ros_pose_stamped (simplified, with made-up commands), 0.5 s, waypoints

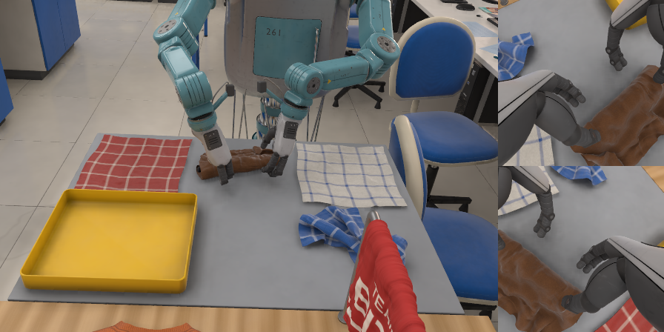R 592 -175 50, -56 1 -83, 76 41 -51, 54, tips 15 13 124, 21 81 125, 4 83 125. L 552 -63 51, -43 -37 -82, -85 -12 51, 55, tips 15 -13 125, 21 -80 125, 4 -85 125. Base. Camera 1530 -127 685, -83 2 -56, -1 100 5
right_pose: {position: {x: 0.5919, y: -0.1752, z: 0.0501}, orientation: {x: -0.523, y: -0.801, z: 0.154, w: 0.248}}
right_gripper: {position: 0.0539}
right_thumb: {thumb_x: 0.0151, thumb_y: 0.0131, thumb_z: 0.1242}
right_index: {index_x: 0.0210, index_y: 0.0809, index_z: 0.1249}
right_middle: {middle_x: 0.0043, middle_y: 0.0831, middle_z: 0.1251}
left_pose: {position: {x: 0.5522, y: -0.0628, z: 0.0505}, orientation: {x: 0.747, y: -0.594, z: -0.057, w: 0.294}}
left_gripper: {position: 0.0548}
left_thumb: {thumb_x: 0.0147, thumb_y: -0.0127, thumb_z: 0.1248}
left_index: {index_x: 0.0211, index_y: -0.0803, index_z: 0.1250}
left_middle: {middle_x: 0.0039, middle_y: -0.0846, middle_z: 0.1253}
base: {forward: 0.0000, left: 0.0000, turn_left: 0.000}

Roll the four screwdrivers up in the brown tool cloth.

right_pose: {position: {x: 0.5840, y: -0.1767, z: 0.0966}, orientation: {x: -0.524, y: -0.843, z: -0.017, w: 0.120}}
right_gripper: {position: 0.0529}
right_thumb: {thumb_x: 0.0152, thumb_y: 0.0128, thumb_z: 0.1242}
right_index: {index_x: 0.0210, index_y: 0.0807, index_z: 0.1248}
right_middle: {middle_x: 0.0043, middle_y: 0.0812, middle_z: 0.1252}
left_pose: {position: {x: 0.5461, y: -0.0645, z: 0.0968}, orientation: {x: 0.763, y: -0.634, z: 0.054, w: 0.109}}
left_gripper: {position: 0.0529}
left_thumb: {thumb_x: 0.0148, thumb_y: -0.0128, thumb_z: 0.1248}
left_index: {index_x: 0.0212, index_y: -0.0803, index_z: 0.1250}
left_middle: {middle_x: 0.0042, middle_y: -0.0811, middle_z: 0.1248}
